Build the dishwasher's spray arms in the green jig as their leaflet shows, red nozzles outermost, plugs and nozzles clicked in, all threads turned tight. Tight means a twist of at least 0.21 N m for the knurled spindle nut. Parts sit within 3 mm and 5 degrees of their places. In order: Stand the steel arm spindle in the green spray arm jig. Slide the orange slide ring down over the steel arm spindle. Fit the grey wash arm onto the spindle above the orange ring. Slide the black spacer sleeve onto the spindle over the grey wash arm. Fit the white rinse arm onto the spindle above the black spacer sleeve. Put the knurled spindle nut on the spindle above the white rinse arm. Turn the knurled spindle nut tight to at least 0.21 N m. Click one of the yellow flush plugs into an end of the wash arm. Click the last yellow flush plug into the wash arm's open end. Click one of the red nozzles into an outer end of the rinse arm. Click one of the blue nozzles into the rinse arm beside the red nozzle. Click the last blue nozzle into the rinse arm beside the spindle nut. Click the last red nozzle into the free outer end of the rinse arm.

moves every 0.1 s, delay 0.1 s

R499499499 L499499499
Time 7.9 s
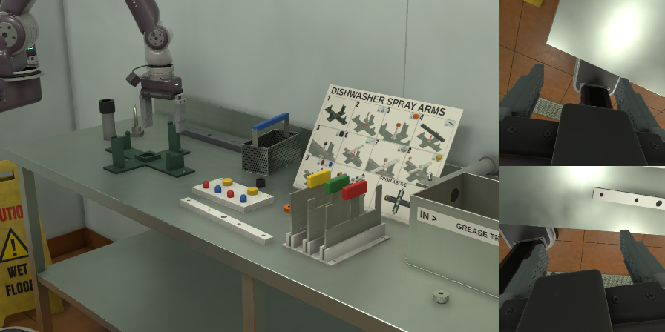C519 R442625701500600500585500447094e406509703 L315623834500600500585500447094e297507801

B502498498
B508491494
B516483489
B523475484
R504502501 B529467479
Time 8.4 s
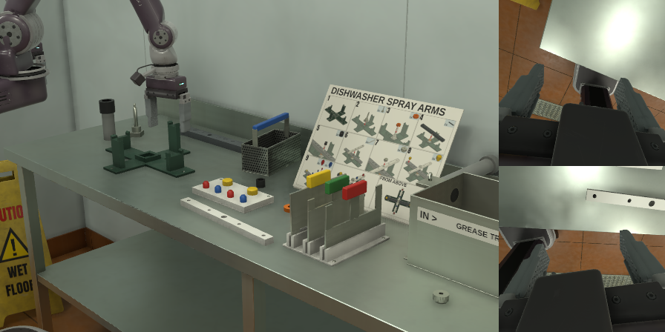C519 R446624699500600500584500445094e411509702 L321623834500600500584500445094e304507802

B535460474
B539456471
B541454470
B542452469
B542452469
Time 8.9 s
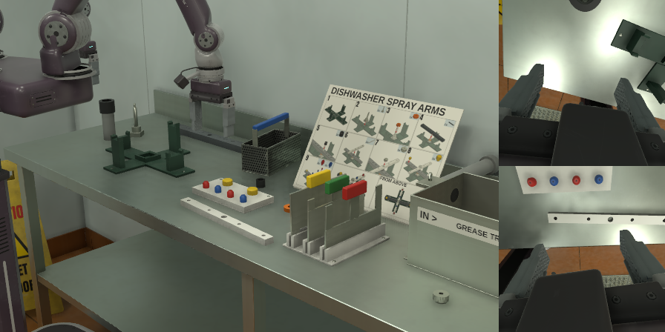C519 R474625689499600500578500437094e438509695 L363623837499600500578500437094e342507806

B540454470
B537458472
L497499500 B533464476
B527470480
B520478485
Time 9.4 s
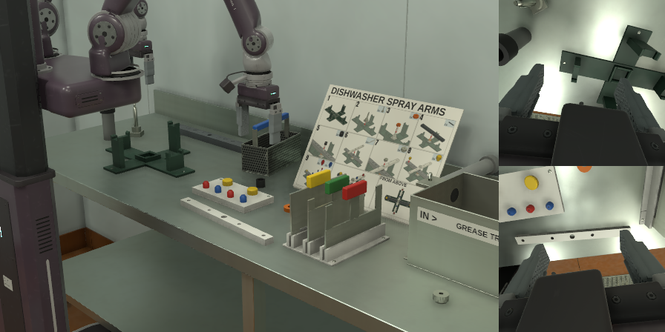C519 R504625674499600500570501429094e466509685 L411623834499600500570501429094e383507805

B513486491
B505494496
hold
hold
hold
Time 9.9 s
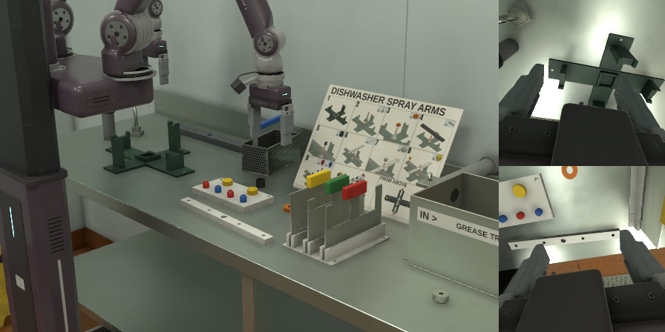C519 R508625671500600500568500427094e474509682 L419623832499600500568500427094e394507805

hold
hold
hold
hold
hold
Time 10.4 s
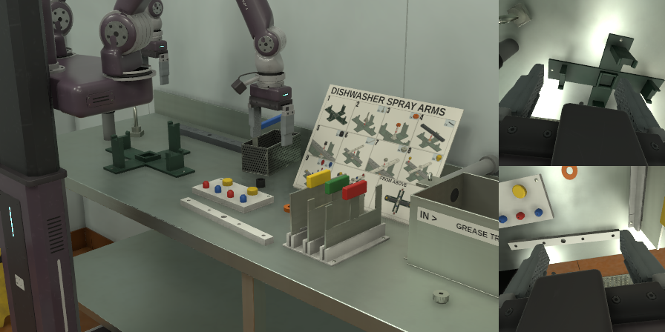C519 R509625671499600500568500427094e474509682 L420623832499600500568500427094e395507805

R502511504500500500468 L492504509500500500460
R507524509 L486510519
R510536515 L480515528
R512544518500500499500 L474518534
R513547518 L472519537
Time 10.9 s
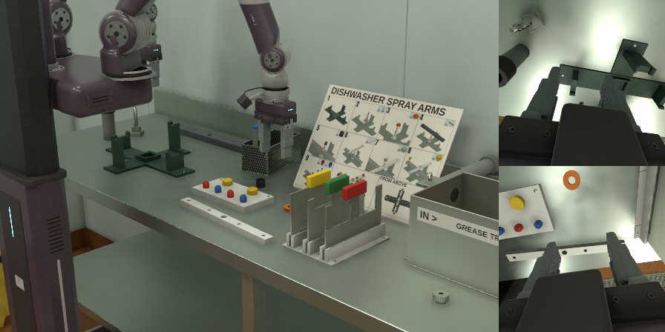C519 R513638675499600500568501427062e481517683 L413628841499600500568500427054e393511811

R512547518 L471520537501500499500
R511545517 L472519535
R511541516 L475516532
R509533513 L480512525
R506522508 L486509516
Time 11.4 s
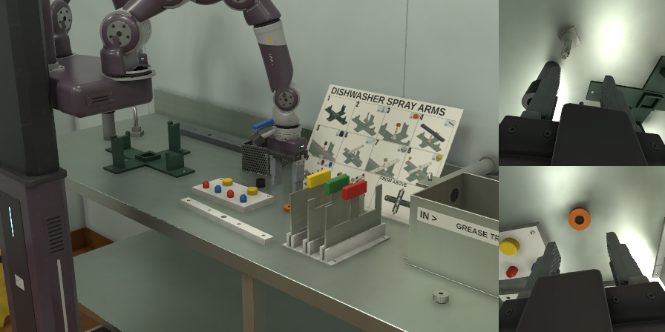C519 R519660684499600500568501427062e494539688 L400638859501600499568499427054e385522825

R503510504 L492504508
hold
hold
hold
R499500500
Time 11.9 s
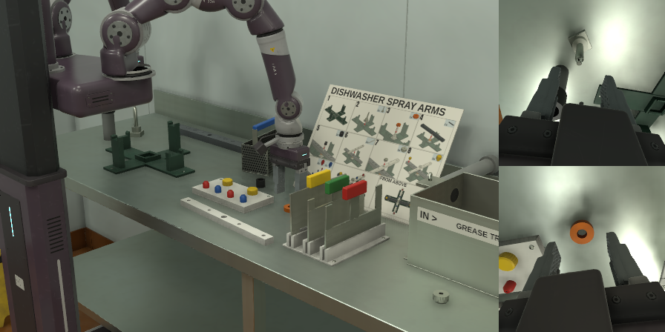C519 R521667686500600500568500427062e496545689 L396640863500600500568500427054e383525828

hold
L500504502
L500513505
L500520506500501500500
L499523504
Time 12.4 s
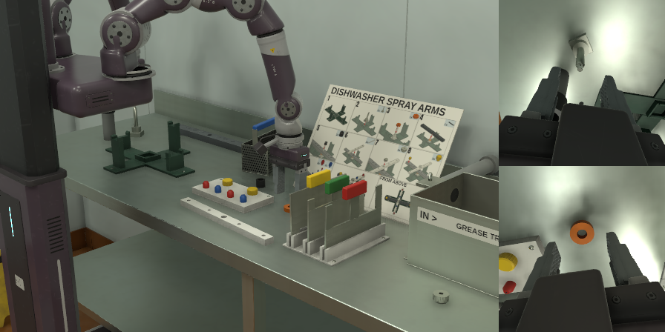C519 R521667686500600500568500427062e496545689 L397645865500600500568500427054e383527829

L499525501
L499525500
R499499499 L499522500
L499518499
L499511499500500500460
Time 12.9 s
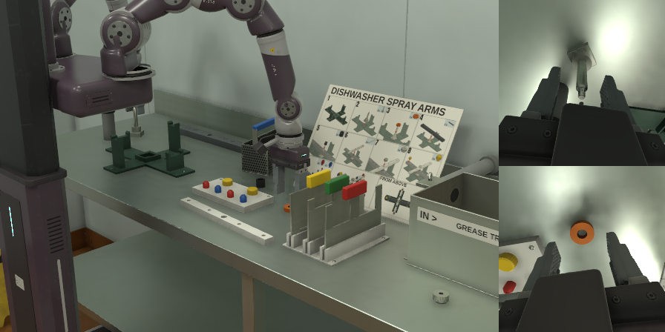C519 R521667686500600500568500427062e496545689 L397658866500600500568500426054e385539834

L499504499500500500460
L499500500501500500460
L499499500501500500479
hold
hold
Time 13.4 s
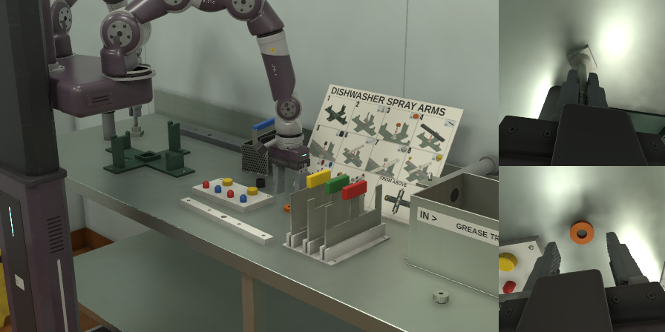C519 R521667686500600500568500427062e496545689 L397660866500600500568500426014e385541834

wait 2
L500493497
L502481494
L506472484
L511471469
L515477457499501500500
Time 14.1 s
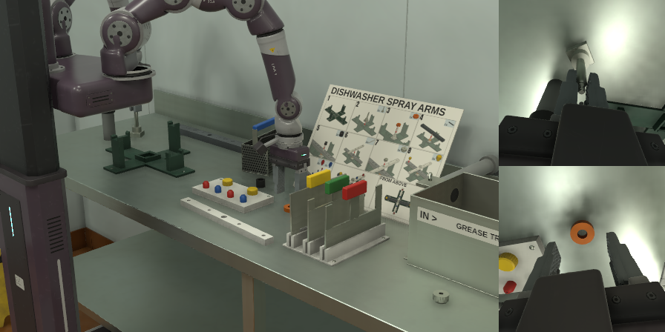C519 R521667686500600500568500427062e496545689 L398655864500600501568501426015e386534831

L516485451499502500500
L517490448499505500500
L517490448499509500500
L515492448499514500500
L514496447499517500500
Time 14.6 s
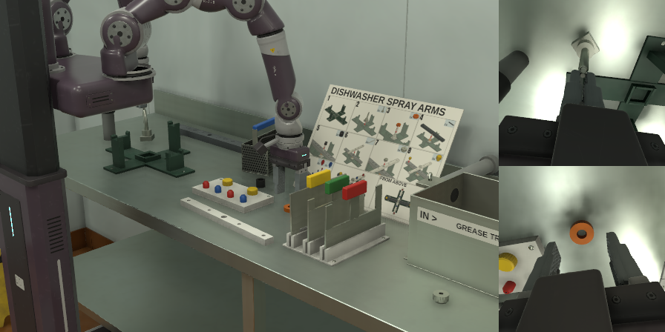C519 R521667686500600500568500427062e496545689 L408645836499600501562501421007e395522817

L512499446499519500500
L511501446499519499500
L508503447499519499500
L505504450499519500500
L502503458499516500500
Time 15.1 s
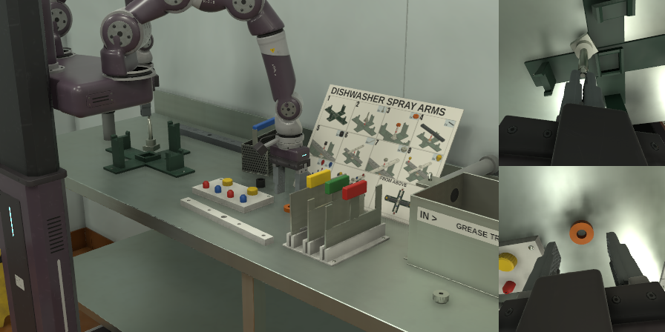C519 R521667686500600500568500427062e496545689 L415645807500600500531500405007e406519800

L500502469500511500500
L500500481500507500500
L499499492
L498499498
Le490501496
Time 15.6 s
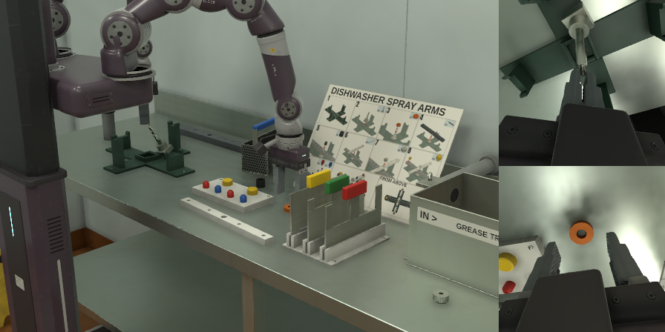C519 R521667686500600500568500427062e496545689 L416647793500600500513500401007e411520790

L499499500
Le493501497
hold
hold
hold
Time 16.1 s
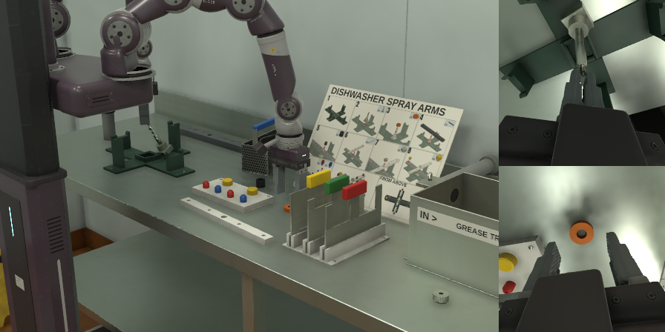C519 R521667686500600500568500427062e496545689 L416647793500600500513500401007e409520789

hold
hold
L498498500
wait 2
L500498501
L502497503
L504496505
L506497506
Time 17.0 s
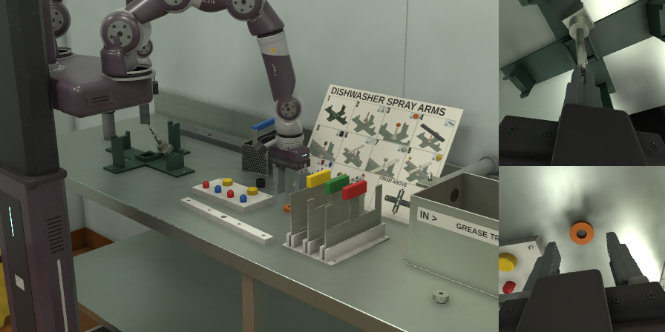C519 R521667686500600500568500427062e496545689 L416647793500600500513500401004e409520790

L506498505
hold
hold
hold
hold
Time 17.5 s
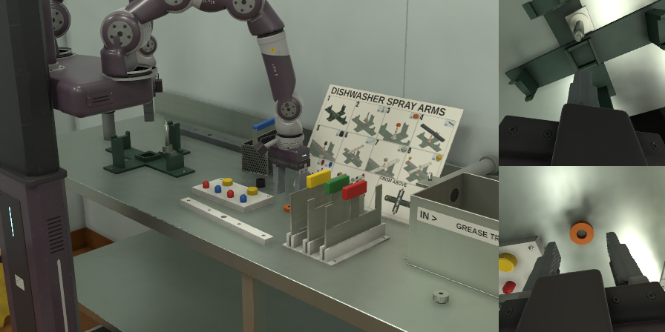C519 R521667686500600500568500427062e496545689 L419646795500600500513500401000e410519791

L506495502500494500540
L514491505500487500540
L519488507500483500540
L521486507500481500517
L518488506500483500500
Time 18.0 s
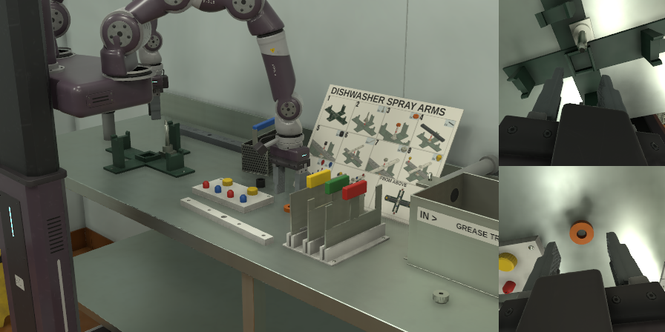C519 R521667686500600500568500427062e496545689 L425642797500600500529500404046e410517790

L513491504500488499500
L506495502500494499500
hold
hold
hold
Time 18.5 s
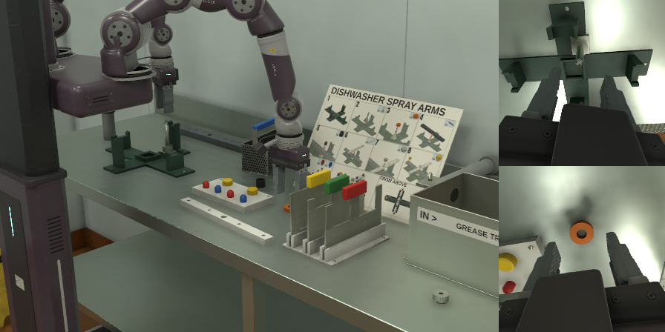C519 R521667686500600500568500427062e496545689 L431638799500600500547500412054e410515789

L499509502500500500482
L499518504
L498523504
L498524502500501500500
L499525501
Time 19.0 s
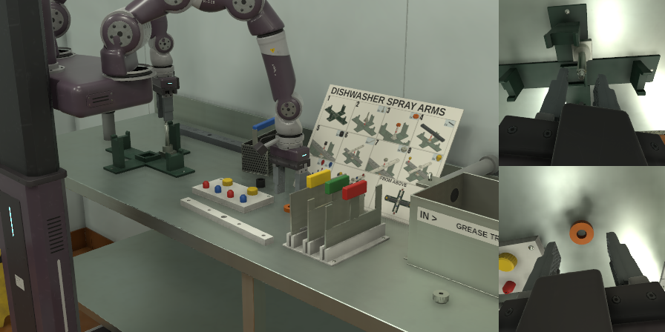C519 R521667686500600500568500427062e496545689 L431647800500600500547500412036e413521792

L499524500
L498520500
L499514500
L499507500
hold
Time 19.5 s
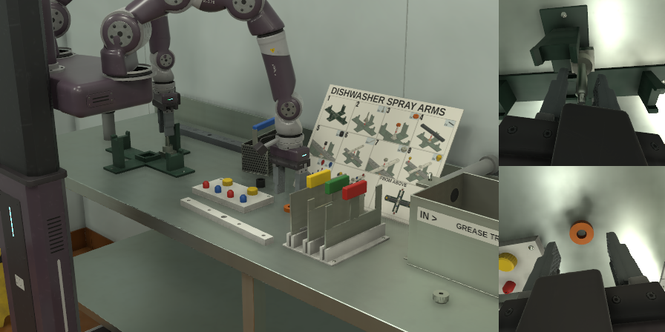C519 R521667686500600500568500427062e496545689 L431658800499600500546500411036e418532794

hold
L498499500500500500464
hold
L499499500
hold
hold
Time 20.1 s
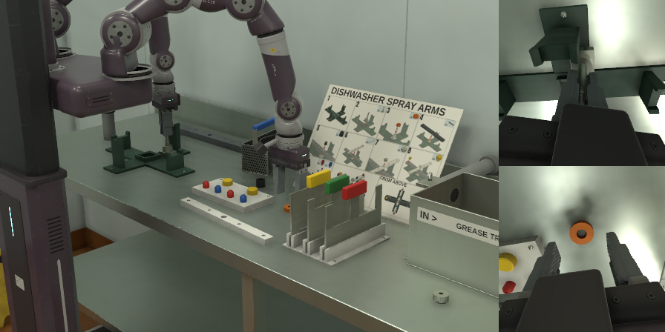C519 R521667686500600500568500427062e496545689 L431658800499600500546500411013e419532794

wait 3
L498490500
L496481499500500499500
L488475495
L479474490
L473483487500499500500
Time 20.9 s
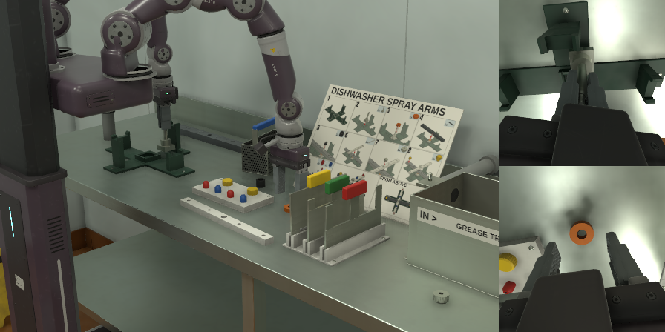C519 R521667686500600500568500427062e496545689 L429651799500600500546500411014e415526793

L471492486
L477497489
L484499492
L490499496
hold
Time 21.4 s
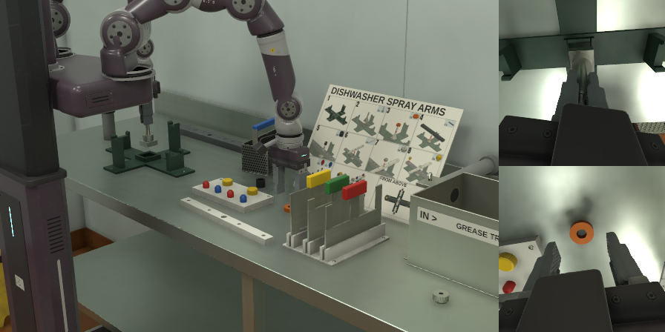C519 R521667686500600500568500427062e496545689 L417647793500600500547500412014e411520790

hold
hold
L499506501
L499513503
L499514503499501500500
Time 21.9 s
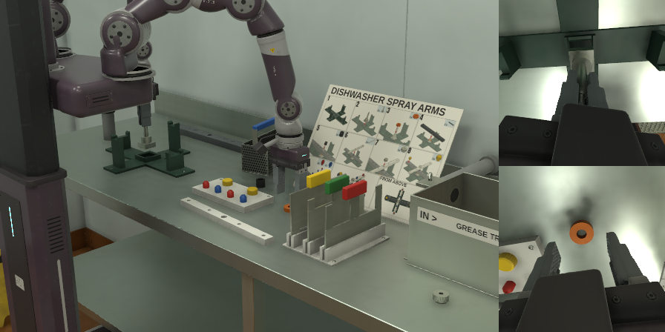C519 R521667686500600500568500427062e496545689 L416649793500600500547500412014e411521790

L498512501
L499509500500500500500
L499506500
L499505499
L498506500
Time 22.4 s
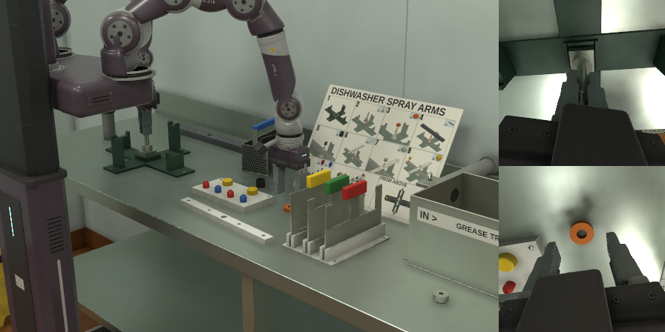C519 R521667686500600500568500427062e496545689 L416655794500600499546499411014e414528793

L498505500
L499504500
hold
hold
hold
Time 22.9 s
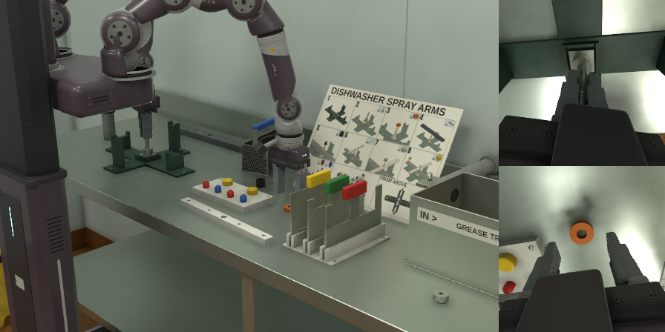C519 R521667686500600500568500427062e496545689 L416658794500600499546500411014e415531793

L498500500500500500513
hold
hold
hold
L499497500
R499499502 L499486500
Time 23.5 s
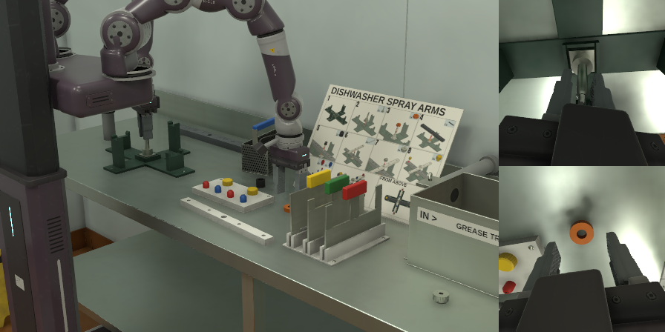C519 R521667686500600500568500427062e496545689 L416658794500600499546500411027e415531793

R499499504 L499477501
R499499504 L500483501
hold
L499499500
hold
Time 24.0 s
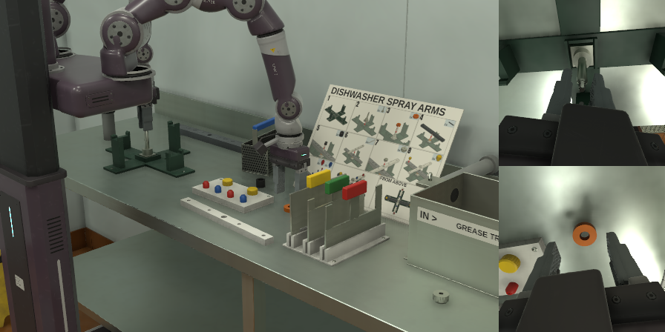C519 R521667687500600500568500427062e496545690 L416652794500600499546500411027e413525792

hold
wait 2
L500493503500500500538
L505475509
L509465517
L511475525
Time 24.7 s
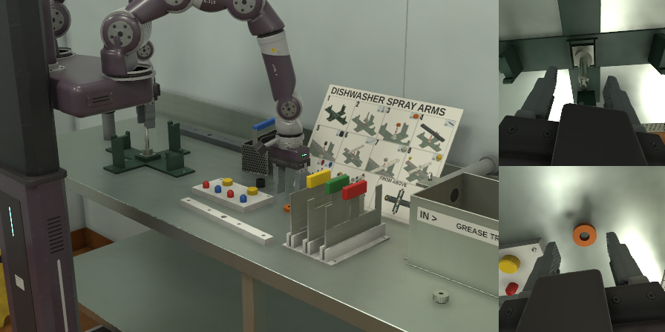C519 R521667687500600500568500427062e496545690 L417649795499600499546500411062e411520792

L512488529
L511494532500501500500
L507496541500505500500
L501497549500510500500
L488498550501519500500
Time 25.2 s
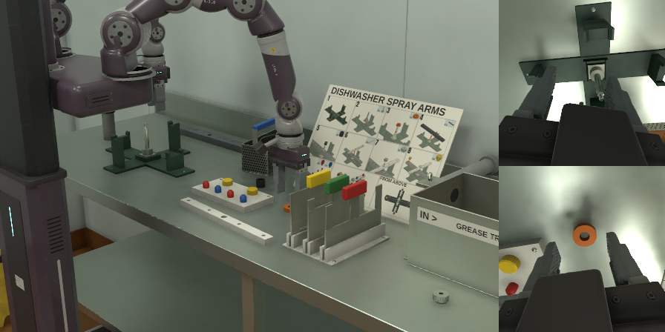C519 R521667687500600500568500427062e496545690 L423639810499600499545499410065e405516800

L475499547501528500500
L464499541501534499500
L457499534501537499500
L452498528502538500500
L449499523502538501500
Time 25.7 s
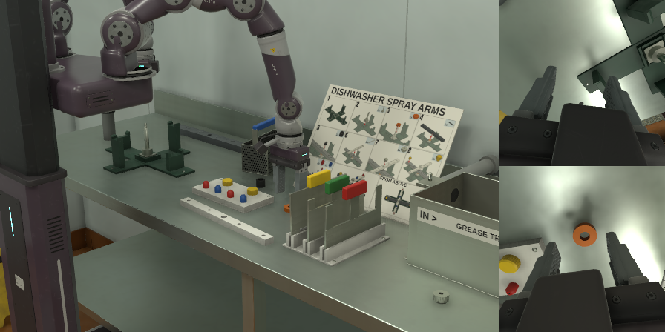C519 R521667687500600500568500427062e496545690 L410638837500600499491499400065e393517815

L449499518501537501500
L452499515501534500500
L462499511501527500500
L473499507501519501500
L485499503501510501500
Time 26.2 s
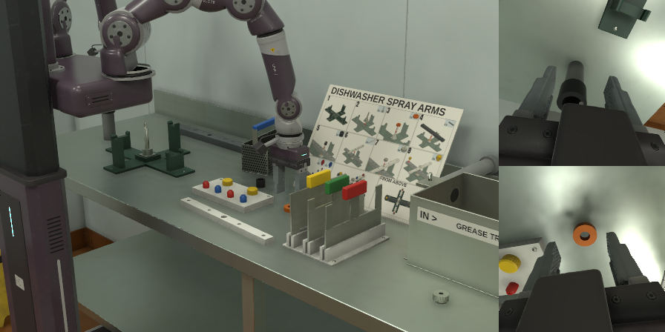C519 R521667687500600500568500427062e496545690 L385638846501600500433500426065e377516822

hold
hold
hold
hold
hold
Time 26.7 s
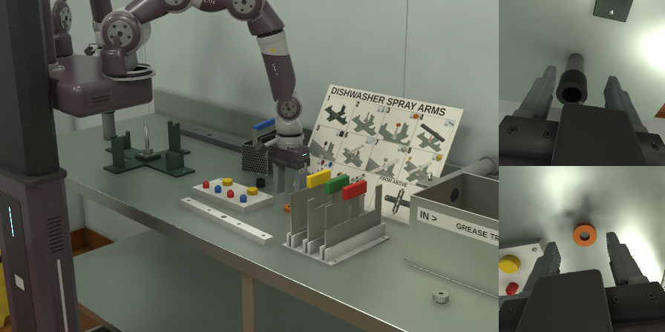C519 R521667687500600500568500427062e496545690 L381638847500600500427500432065e374516822

R498498499
hold
hold
hold
R500510498
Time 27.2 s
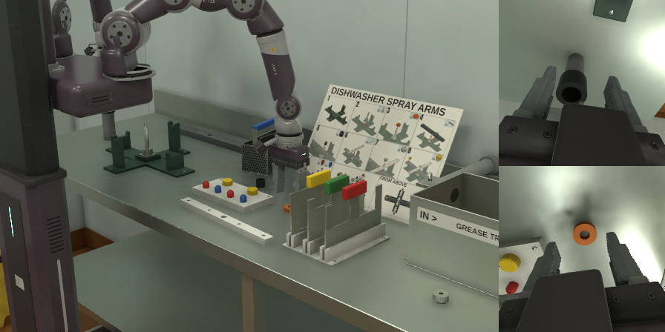C519 R521667687500600500568500427062e496545690 L381638847500600500427500432065e374516822

R501520497
R501521497
R500517498500501499500
R499509499
hold
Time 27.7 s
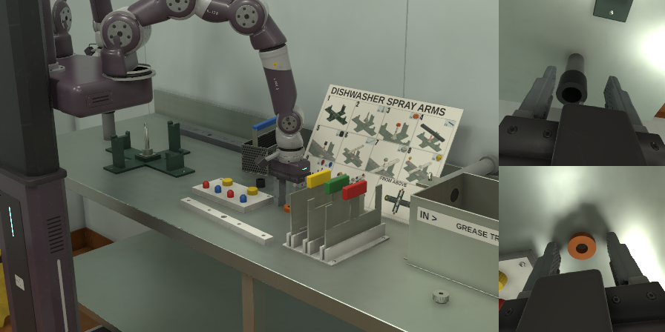C519 R522676686500600500568500426062e497553689 L381638847500600500427500432065e374516822

hold
R499499500500500500460
R499499500500500500460
R499499500500500500460
R499499500500500500467
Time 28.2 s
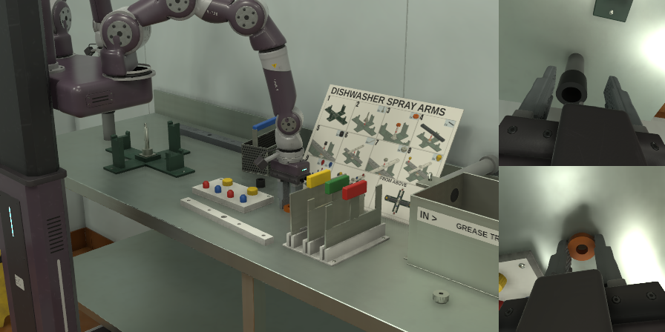C519 R522676686500600500568500426032e497554689 L381638847500600500427500432065e374516822

hold
hold
R499497500
R500486503
R500475509
R500468522
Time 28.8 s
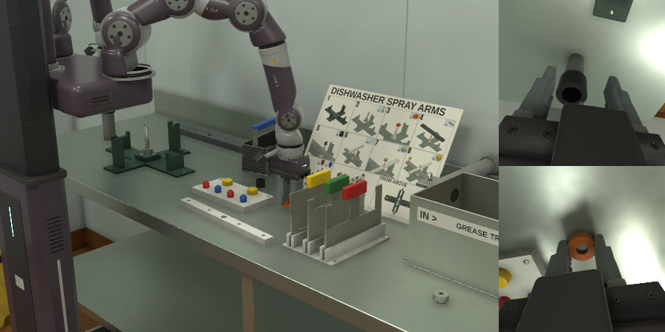C519 R522672687500600500568500426032e497552690 L381638847500600500427500432065e374516822

R499467535
R498472544
R496478548
R493480550
R490481550
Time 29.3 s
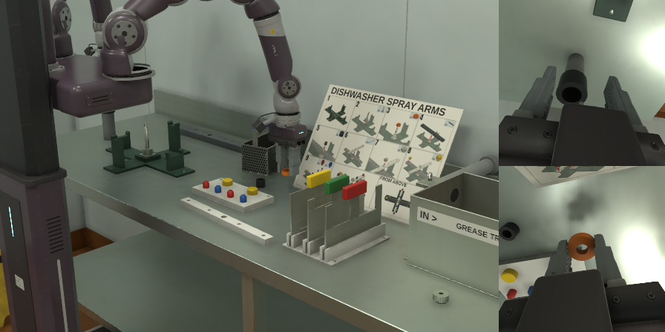C519 R521657709501600499568499426032e493538704 L381638847500600500427500432065e375516822

R485482549
R482481548
R479481546
R475482545
R471482543
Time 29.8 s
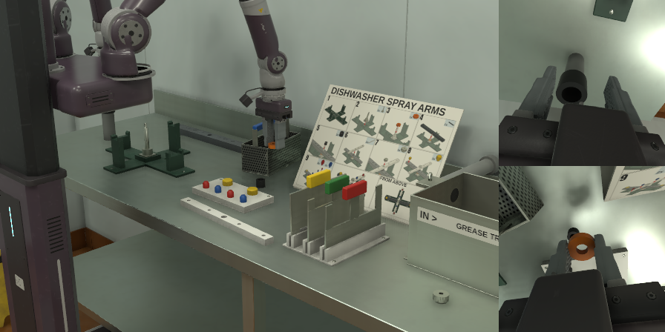C519 R512647735501600499568499426032e485529723 L381638847500600500427500432065e374516822

R467482540
R463485537
R461488535
R458492533
R455495531
